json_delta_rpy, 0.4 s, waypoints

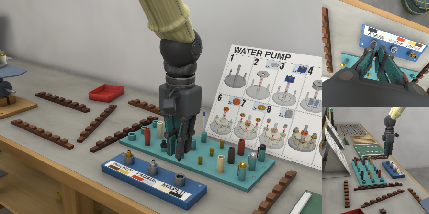R 721 -325 117, 1 0 -100, -17 98 0, 9. Base. Camera 185 -852 509, 63 69 -37, 74 -67 0

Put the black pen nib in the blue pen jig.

{"arm": {"position": {"x": -4.8, "y": -6.5, "z": -24.4}, "rotation": {"roll": -0.2, "pitch": 0.1, "yaw": 0.0}, "grip": 0.00}}
